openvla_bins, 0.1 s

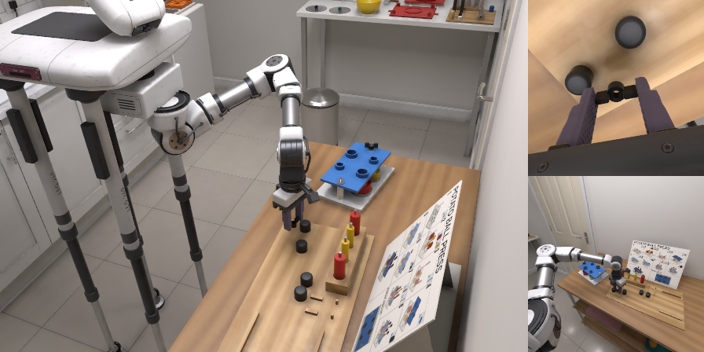R 81 123 1367, 6 81 59, -65 47 -59, 41. Base. Camera 967, -6 -81 -58

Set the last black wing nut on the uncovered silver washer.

138 116 134 127 111 116 69 128 128 128
